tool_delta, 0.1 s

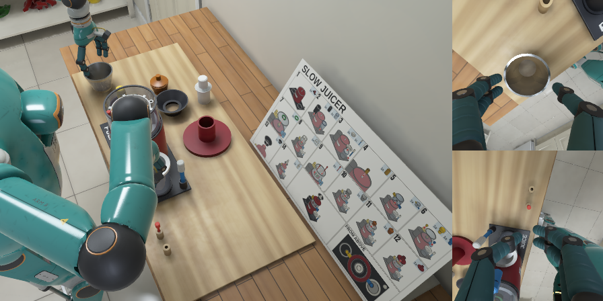R -188 822 559, -3 100 -2, -75 -4 -66, 17, tips 0 -17 146, 12 16 147, -12 16 147. L -426 889 1091, 0 100 0, -32 1 -95, 82, tips 0 50 146, 12 -49 147, -12 -49 147. Base. Camera 1007, 0 78 63, 100 0 0

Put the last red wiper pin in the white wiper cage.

R527503539500501500501t500500500i500500500m500500500 L500500500500500500501t500500500i500499500m500500500 B500500500
